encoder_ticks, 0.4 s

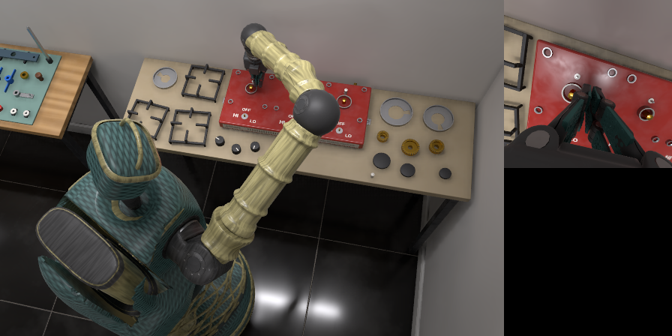R joints 129 10 53 99 -51 -63 38, 688 96 927, -1 -1 -100, 46 -89 0, 3. Torso joints 508. Base. Camera -60 -636 2482, 27 31 -91, 63 -77 -8
3514,2166,2654,3174,1468,1330,2482,3,508,0,0,2048

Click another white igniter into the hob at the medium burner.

3498,2130,2660,3145,1466,1344,2494,0,508,0,0,2048
